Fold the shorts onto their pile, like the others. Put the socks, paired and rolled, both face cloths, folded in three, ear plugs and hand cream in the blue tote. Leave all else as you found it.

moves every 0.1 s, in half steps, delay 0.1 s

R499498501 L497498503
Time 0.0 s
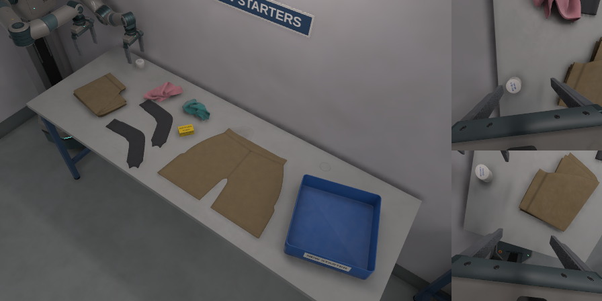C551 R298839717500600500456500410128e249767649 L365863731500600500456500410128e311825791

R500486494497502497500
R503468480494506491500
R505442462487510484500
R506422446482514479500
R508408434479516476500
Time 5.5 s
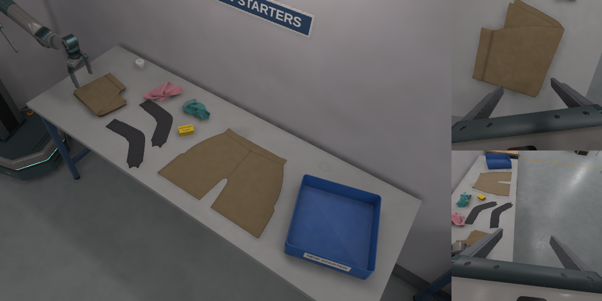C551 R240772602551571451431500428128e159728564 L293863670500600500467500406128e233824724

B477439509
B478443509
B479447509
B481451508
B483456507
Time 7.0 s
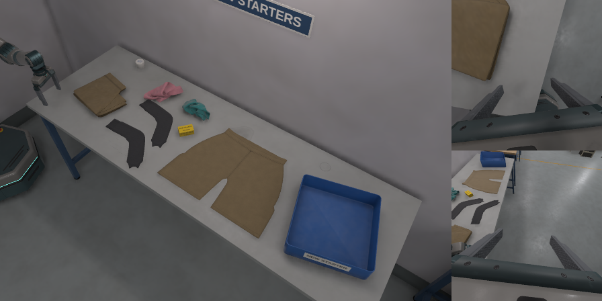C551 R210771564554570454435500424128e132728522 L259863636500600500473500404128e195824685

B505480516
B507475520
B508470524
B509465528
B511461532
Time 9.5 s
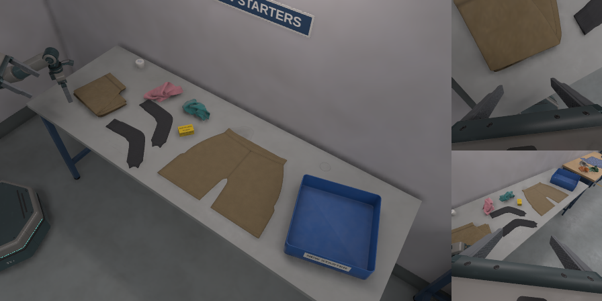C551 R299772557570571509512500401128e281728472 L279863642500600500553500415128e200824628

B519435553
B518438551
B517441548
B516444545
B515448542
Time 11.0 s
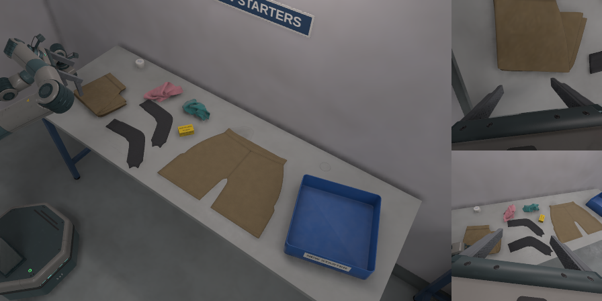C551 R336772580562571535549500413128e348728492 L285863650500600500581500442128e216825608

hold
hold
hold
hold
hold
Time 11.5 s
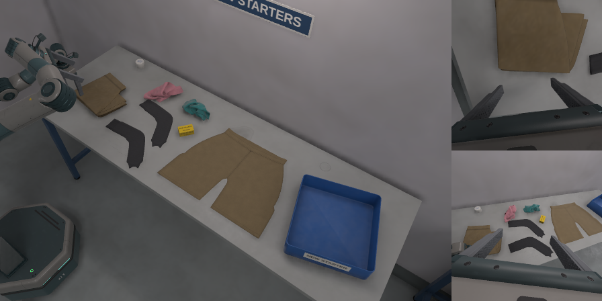C551 R336771581561570536550500413128e350728493 L285863651500600500582500442128e217824608

hold
hold
hold
R483512494497496503500 L487480496501500499500e464484541
R470528487493494507500 L475464488503500497500e434476570
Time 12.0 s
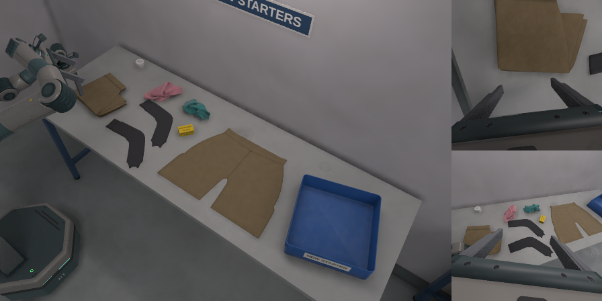C551 R336772580561571536550500413128e350728493 L285863650500600500582500442128e217824608

R453550478487490513500 L456442481504500496500e406464595
R439564473484486518500 L442430473504500496500e399454597
R430574468483484520500 L434420467504502496500e400444593
R427578465481482521500 L434416464504502496500e407436583
R428580464480482522500 L432414463503502494500e416434571
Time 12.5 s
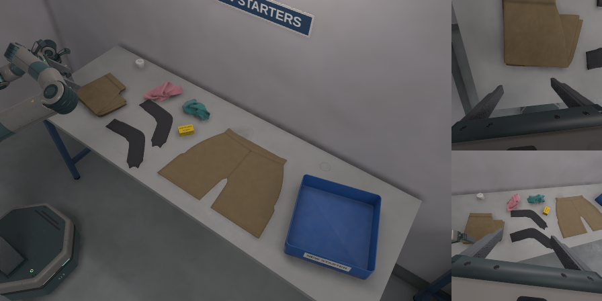C551 R328781577552578534556498417128e351731493 L278852647502600505582501442128e200818624

R428578464480482522500 L434412464503500494500e422432563
R428580464480482522500 L432412466503500494500e429428556
R427578465480482522500 L432412466504500496500e435424550
R425580464480482522500 L432412466504502496500e436418546
R427578463480482522500 L432410466504502496500e436410543
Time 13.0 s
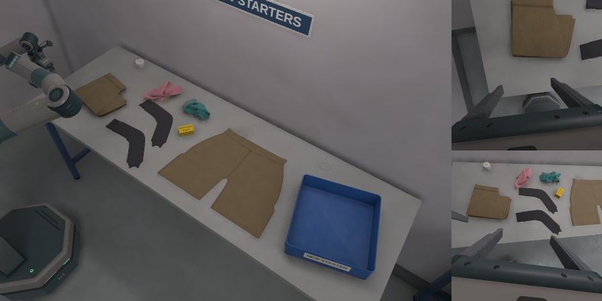C551 R314798570536589528567497425128e353738495 L265835641507599509581500442128e184805637

R427578463480482522500 L434410467506502494500e433402540
R427578463480482522500 L435410466506500494500e435392536
R428576464481482521500 L435410466506500494500e432388531
R430576463481484521500 L435412466504500496500e436386524
R439564467484486518500 L442424470504502496500e445396515
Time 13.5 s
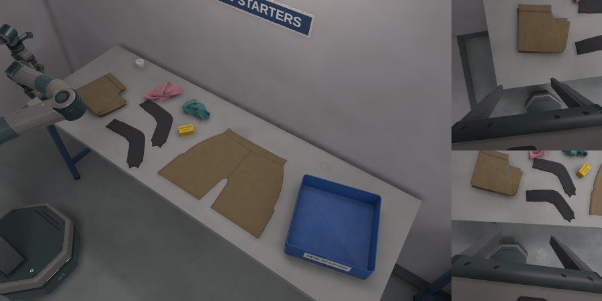C551 R299814563519596519576498435128e354746499 L252818634511598515581500441128e170786645

R452550474486488514500 L454440476e453416510
R470530484 L472462483e470440504
R485514490
L493492496
R497500497 L497496497500500500500
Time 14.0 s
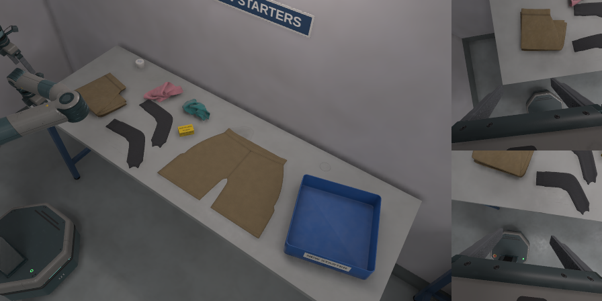C551 R291824558509599511581499441128e354752503 L244807630513598517580500441128e161769647

hold
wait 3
R500498497 L497496497
hold
hold
hold
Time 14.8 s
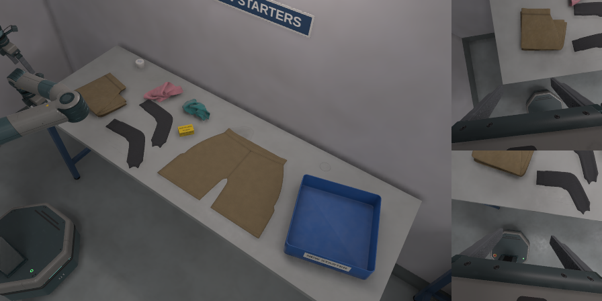C551 R291824558509599511581500441128e354752503 L244807630513598517580500441128e161769647

hold
B501499500
B503497498
L500498497 B506492496
B510487494
B514483492
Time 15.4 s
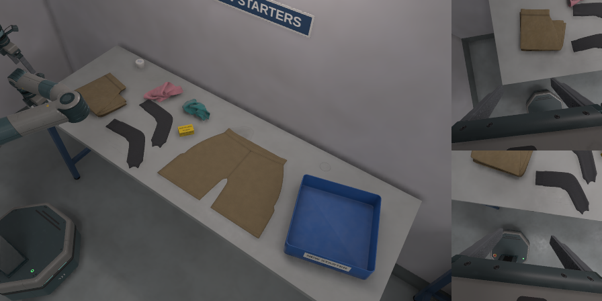C551 R292824558509599511580499440128e356752502 L246806630513598517580500440128e163769647

B517479490
R503500497 B520474488
B523470486
B526467484
B529463482
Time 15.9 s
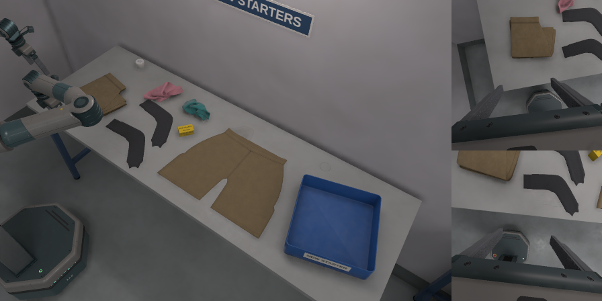C551 R310824555510599511578499437128e372752496 L267806628513598516578500437128e185769649

B532459480
B535455479
B537452478
B539450476
B540448475
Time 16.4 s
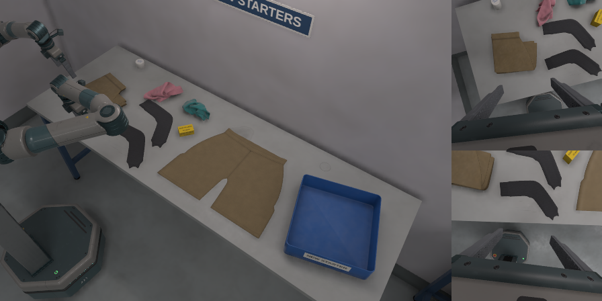C551 R343824547510599510573499432128e399752484 L305806624515598515573500432128e224769650

B542445474
B543443473
B545442472
B546440472
B546439472
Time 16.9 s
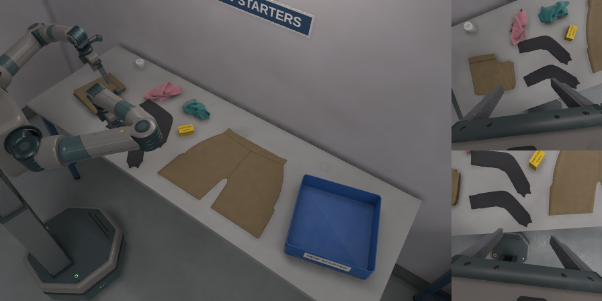C551 R384824533511599509566499425128e434752465 L353806613516598514566500425128e276769647

B546439471
B546439471
B547439471
B546440471
B546441472
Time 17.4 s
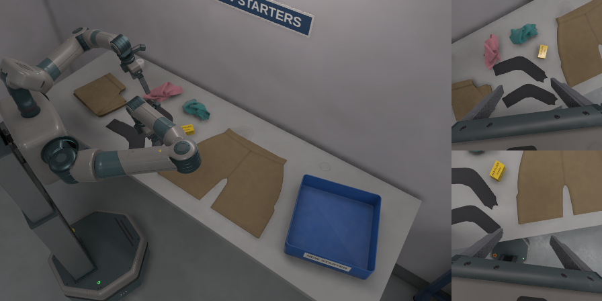C551 R428824512512599508558499419128e471752440 L406806595517598512558500418128e332769638

B545442473
B543443473
B541445474
B540447475
B539450476
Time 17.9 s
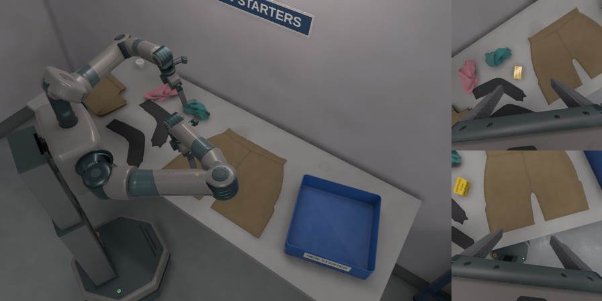C551 R467824489513599507550500413128e502752413 L454807574518598510549500413128e385769624

B537453477
B534456479
B531460481
R494498500500500500500 B529463483
B526467484
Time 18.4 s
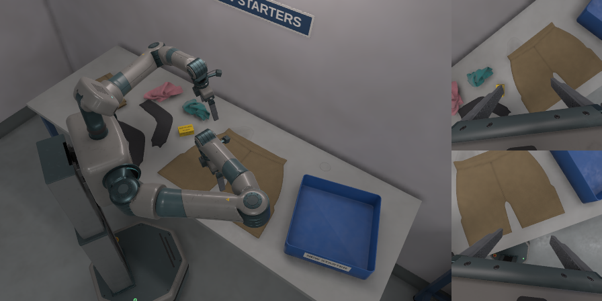C551 R497824468513599506542500409128e526752389 L491807554519598509542500409128e426769609

B523471486
B520475488
B517479490
B513484492
R496496501 B509488494
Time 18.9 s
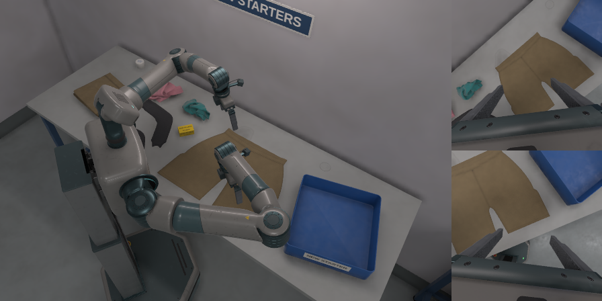C551 R514824454513599505538500408128e539752373 L512806540519598508538500407128e450769598

B506492496
hold
hold
hold
hold
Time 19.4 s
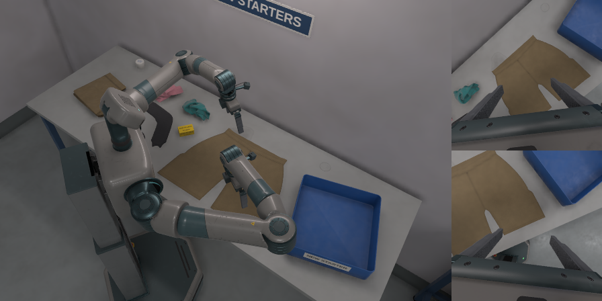C551 R518824450513599505537500407128e542752369 L517806536519598508536500407128e456769595

hold
hold
hold
hold
hold
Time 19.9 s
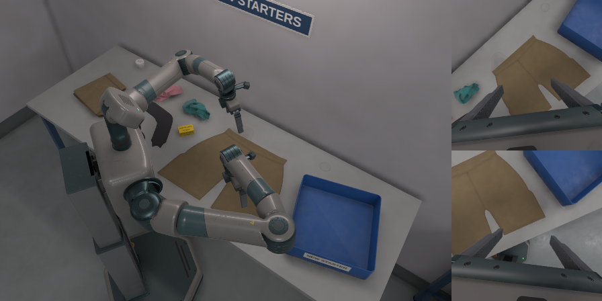C551 R518824450513599505537500407128e542752369 L517806536519598508536500407128e456769595

R497500500 L497500500
R499508499e500512500 L497508500e501512499
R499526499e500530500 L499526499e501528499
R499544499e500548500 L499544499e501546499
R497556500e501560501 L499556499e501558499
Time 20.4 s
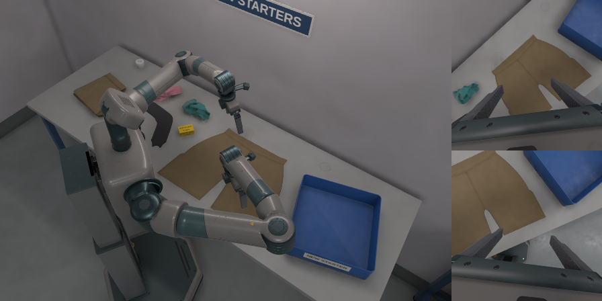C551 R518827450513599505537500407128e542753369 L517809536520598508536500407128e456770595

R497556500e501560501 L497556500e501560499
R497548500e500552500 L497548500e501554499
R497530500e500536500 L497530500
hold
hold
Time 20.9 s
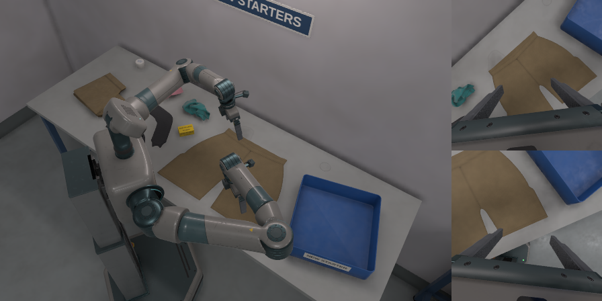C551 R518836450513599505537500407128e542764369 L517819536519598507536500407128e456781595

hold
hold
B499507498
B496521493
B494535489
B493541487
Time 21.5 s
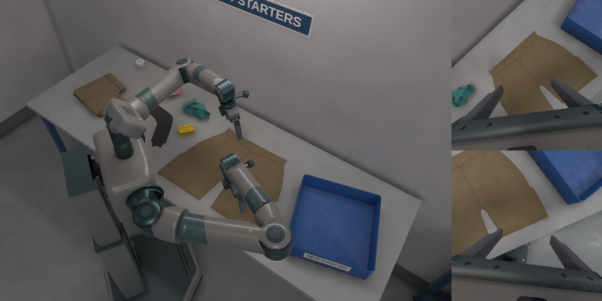C551 R517837451513599505536500407128e540765371 L517819537519598508536501407128e455781598

L490498510 B494537489
B496524493
hold
hold
hold
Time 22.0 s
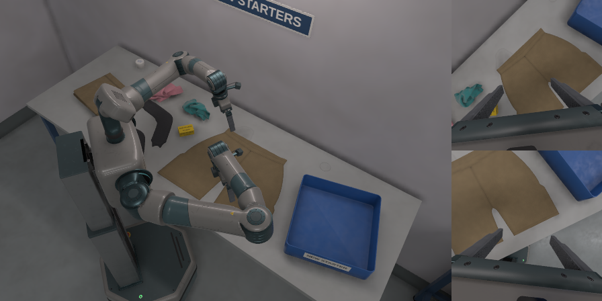C551 R507836464514599504533499406128e529765380 L509819550520598506533499406128e452781609

hold
hold
hold
hold
hold
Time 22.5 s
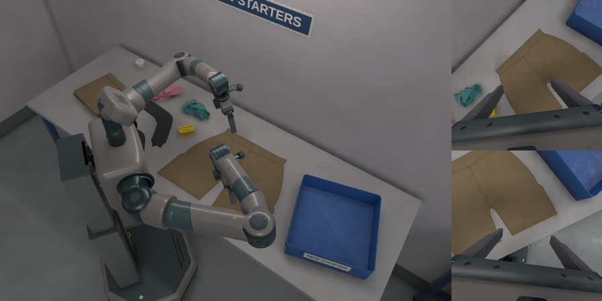C551 R508836462514599504533500406128e530764380 L510819548520598507533500406128e452781609

hold
hold
hold
hold
R480500514500498500500 L496498510501498499500e494496503
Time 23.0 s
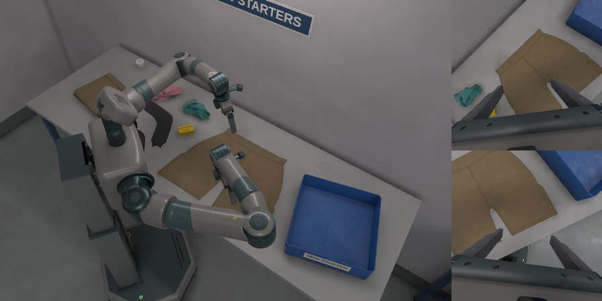C551 R509837461513599504533500406128e529765380 L511819547520598507533500405128e452781608

R462504529499494501493 L494500517501494499493e483488514
R437510548497490503500 L493502530501490496500e472474520
R423514562496488504496 L493508538501488496490e463466525
R412518570497486506500 L491512545503486494500e459466527
R409520573497484506495 L491514545503486494495e459472527
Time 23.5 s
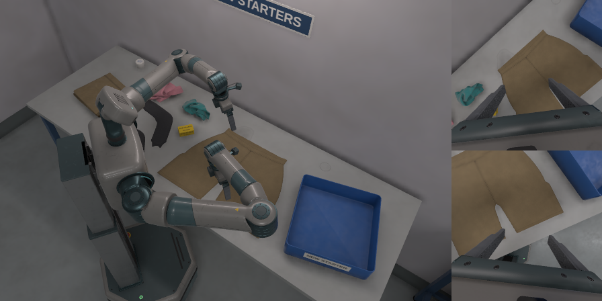C551 R501838468512599504537499407117e532764391 L510820551521597509537500407117e448778611

R409524570497484506500 L491520545504486493500e462488524
R409528570497484506495 L493524544503486494495e464498521
R409532567497484506500 L494530545504486493500e470516518
R409532567499482507495 L495532547504484493495e472522517
R410534566499482507500 L497538545504484493500e470524518
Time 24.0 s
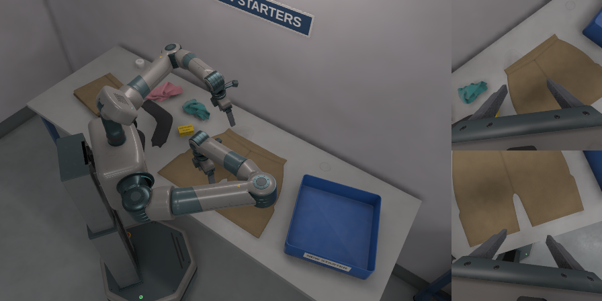C551 R483843482508600502547498412107e534766419 L509824561524596513546501411107e440775616

R410540566499482507494 L495546547503484494495
R412540564497482506500 L497548545504484493500
R412542564497482506495 L500552545504484493494
R412546562496482507500 L500558545506482494500
R413550560497482508494 L501562547506482494494
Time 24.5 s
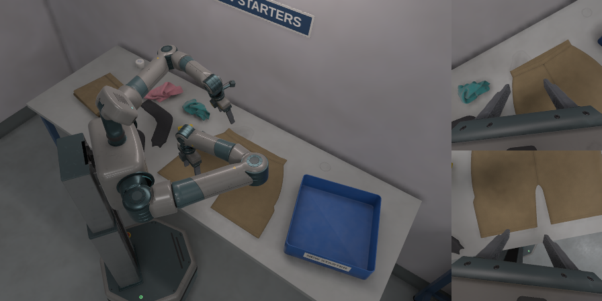C551 R465851496504600500558498418091e529773446 L509833570526595518556501417091e434780620

R415552559499482507500 L504564547504482493500
R416554557499480507494 L507568547506482492494
R416558554497480506500 L507572547506482492500
R416560554496480507494 L508576548506482492494
R419564552497480506500 L511582548504482493500
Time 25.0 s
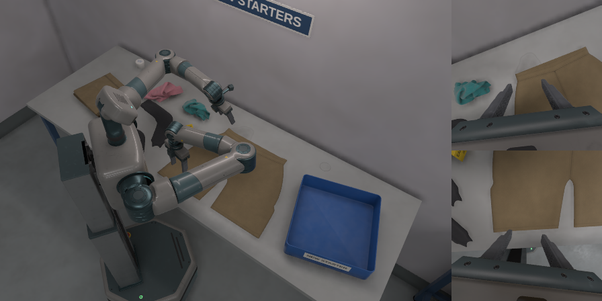C551 R448862509499600497568499427079e520784467 L510847581528593525566501425079e429788622

R420566547497482506494 L511588548506480494494e489544500
R429568542499484504500 L512594544506482494500e496544496
R436570538499486504495 L512598541506482494495e499546493
R445572532499488504500 L512604538506484494500e500550492
R450570529500490503500 L511602534506486494500
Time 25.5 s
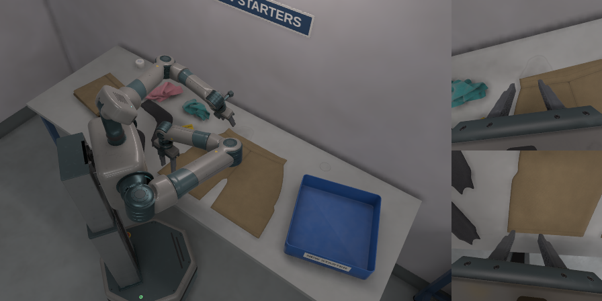C551 R433876519496600494577499436062e508795481 L512866591528591532575500434062e428797621

R460558522500492503500 L508588528504490496500
R470544515500494500500e473542515 L506566520503492497500
R482524507e483536506 L503538511
R490512501500498500497e494520500 L500518503
R496502499501500501497e500508497
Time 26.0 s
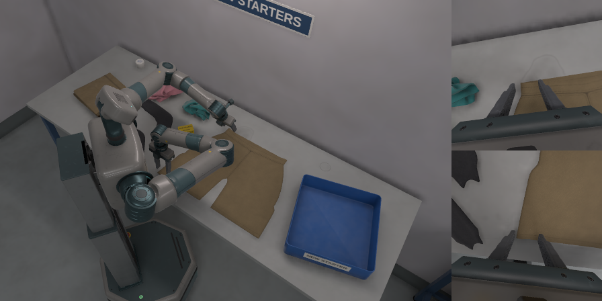C551 R426888524495600492580499440062e500805487 L514883597527589536580500440062e428805619

Re503500497
hold
hold
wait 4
R501500496 L500496497
L501496496
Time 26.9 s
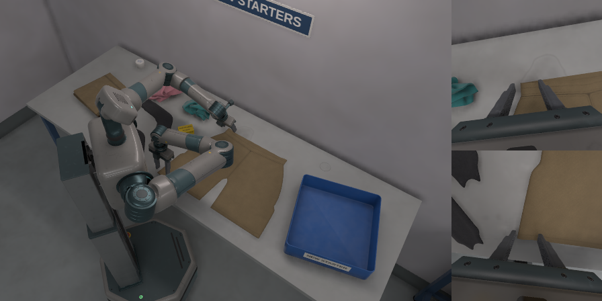C551 R425888524495600493580500440059e500806486 L514884597527589536580500440062e428806619

hold
hold
hold
hold
R500500497 L500504497500500500495
R500504497500500500493 L503510494500500500490
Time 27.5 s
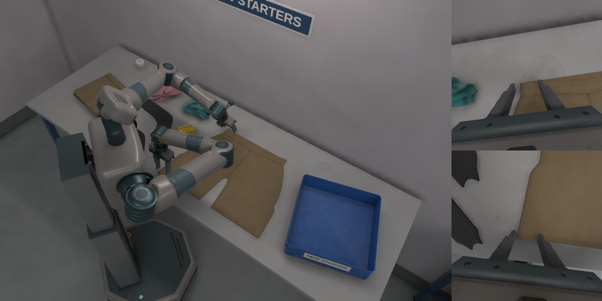C551 R425888523495600493580500440059e501806486 L515883596527589536580500440062e428806619

R501508496 L504518493
R504510496500500500495 L507522490501500499495
R506512494 L507526490
R506512494 L507526490
R503510494 L506520492
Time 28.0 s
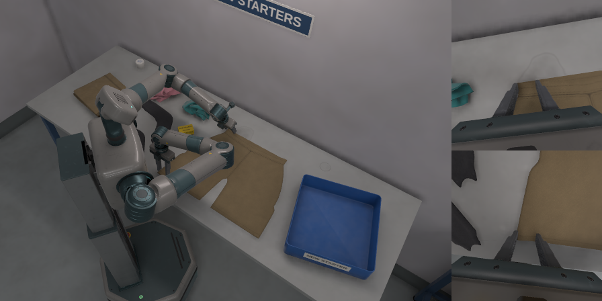C551 R426890523495600493580500440047e501806486 L516887595527589536580500440047e430808618

R501508496 L504514493500500500500
L503508494
R500502497501500499497
L500500497500500500497
L499498499500500500496
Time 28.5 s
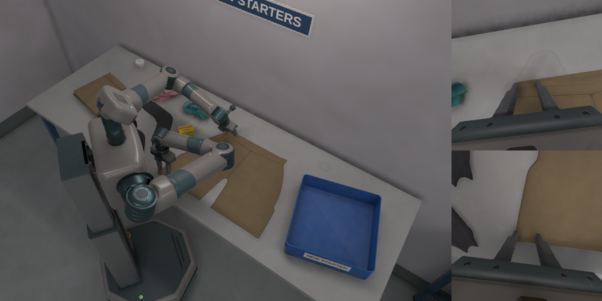C551 R427892523495600493580500440044e501807485 L517891595527589536580500440047e431810617

R499498499
hold
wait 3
R499502499 L500500497500500500503
R497504497 L500502500
R499506496 L501502499500500500497
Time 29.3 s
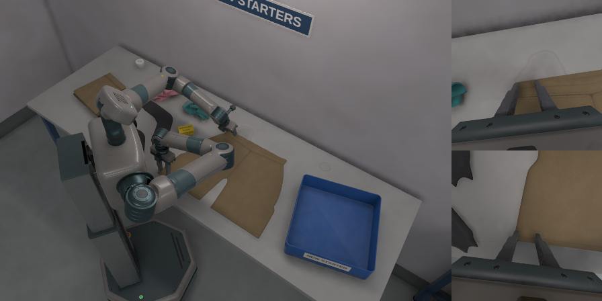C551 R427892523495600493580500440044e501807485 L517891595527589536580500441046e431810617

R499506496
L499500499
R499506496 L500502500
hold
R499504496
R499504496499500501500 L500502500500500500503
hold
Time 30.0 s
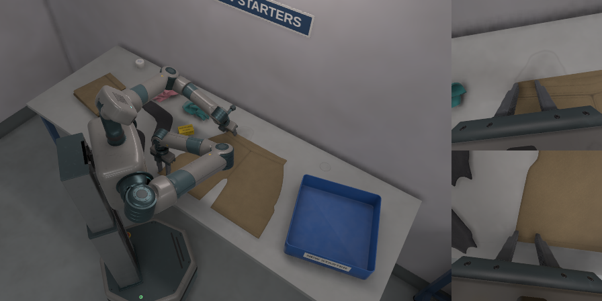C551 R427893523496600494580500441044e501808485 L517891595527589536580500440043e431810617

hold
L499500499500500500497
hold
hold
hold
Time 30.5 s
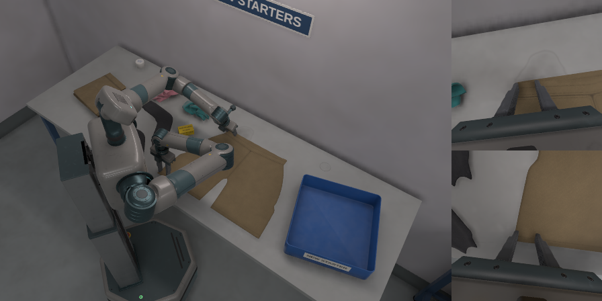C551 R427893523495600493580500441044e501808485 L517891595527589536580500440043e431810617

hold
R500504497500500500495 L501502499501500499496
R501502496 L503502497
R503504494500500500494 L504502496500500500494
R504504493 L504502496
R506504492499500501494 L506502494500500500494
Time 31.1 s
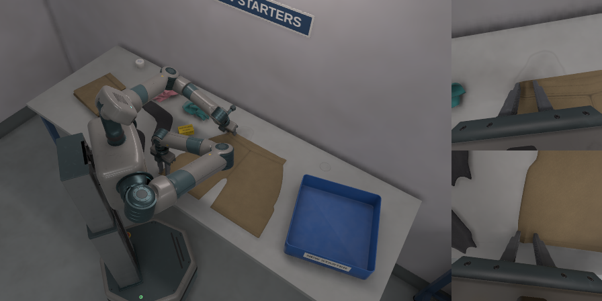C551 R427893523496600493580499441034e501808485 L518891595527589536580500440034e431811616

R507504490 L506502494
R506504492499500501494 L506502494500500500494
R506504492 L506502494
R506504492500500500495 L506502494500500500494
R507504490 L506504494
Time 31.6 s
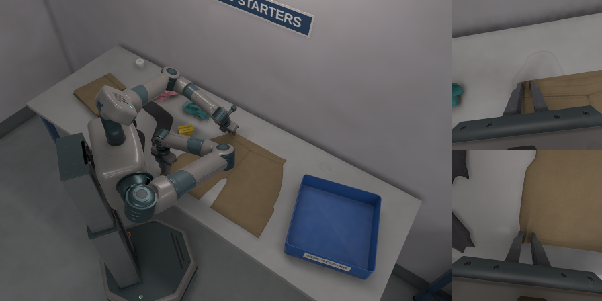C551 R428893522495600493581500441022e502807484 L519891594527589536580500440022e432811616

R506504492500500500494 L506502494501500499494
R507504490 L507502496
R506504492499500501495 L507504496500500500496
R507504490 L507504496
R507504490 L506502494500500500495
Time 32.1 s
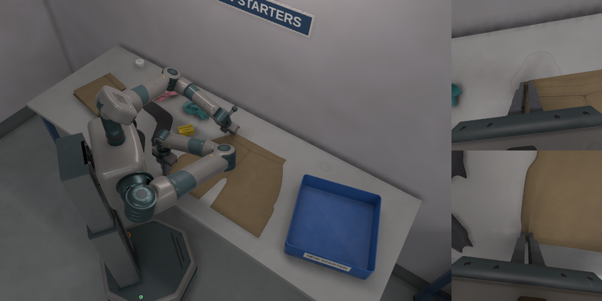C551 R429893521495600493581500441008e503807483 L520891593527589536580500440010e433811615

R507504490 L507502493500500500495
R506504492
L504504496
hold
hold
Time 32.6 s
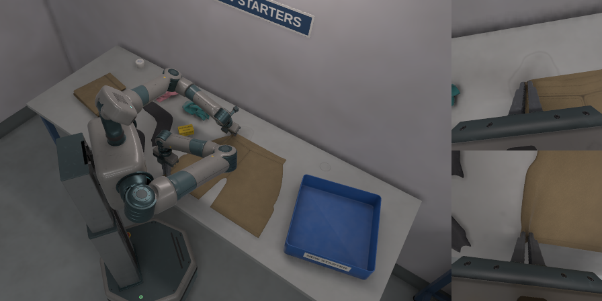C551 R430893520495600493581500441008e504807482 L521891592527589536580500440008e435811614

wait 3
L499502499
hold
hold
R503484494 L501492499
R504462493 L501480499
R506434492 L504464496503498500500
R509414489 L506452494
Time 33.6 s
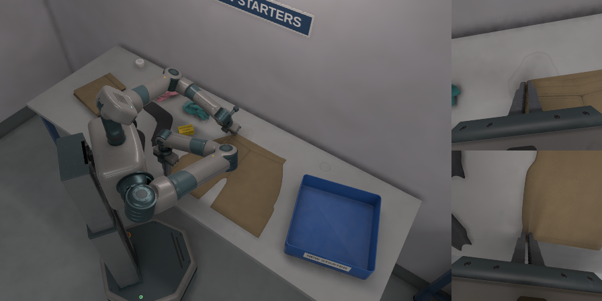C551 R431889520495600493581500441007e505806482 L521890592527589536580500440008e435811614

R513404485 L507444490
R520402480 L510442490
R527404476 L516444487
R531408472500500500500 L517448486500500500500
R538410468 L521450482e526476492
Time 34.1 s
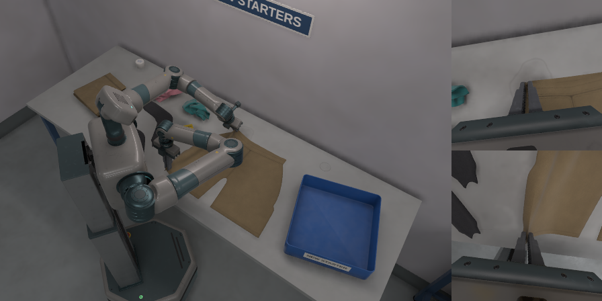C551 R435871517495600493581500441007e510794480 L523880591527589537581500441008e437807615

R541414465 L524450479e531472489
R547418459 L526452478e534474486
R551422458 L528454478e533482485
R556426454 L531458475e533488482
R560430452 L533460473e536488479
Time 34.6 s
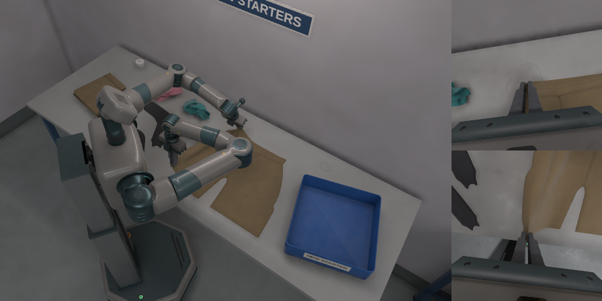C551 R444854510495600493581500441007e518782470 L529870587527589537581500441008e442802613

R563436450 L534464472e537488478
R565442447 L536466471e540488475
R567448445 L538468471e543488472
R571452444 L540470469
R574458441 L540474466
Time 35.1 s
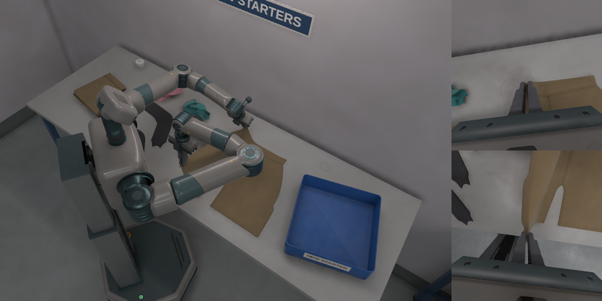C551 R458842500495600493581500441007e526773454 L536864581527589537581500441008e450799608

R575462440 L540478466
R577468438 L543480466
R577474438 L543484466
R578480437 L544486465
R578486437 L543490466
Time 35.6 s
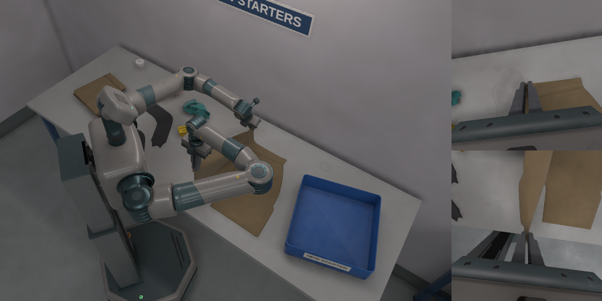C551 R474835488494600493581500441007e533770432 L545860575526589537581500441008e458798602

R581492437e511506386 L543494464
R581496437e505506388 L543496466
R580502438 L544500465
R578508437 L543502466
R578512437 L543506466
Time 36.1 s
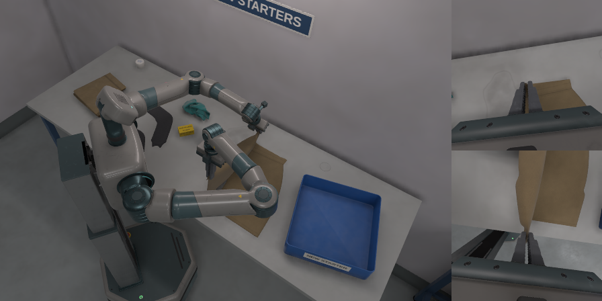C551 R490834476494600493581501441007e535770409 L554859568526589537581500441008e466798594

R578516437 L541508468e536502454
R578522440 L541510468e534504452
R577530441 L541512468e537502449
R574536444 L540516469
R573540445 L540520469
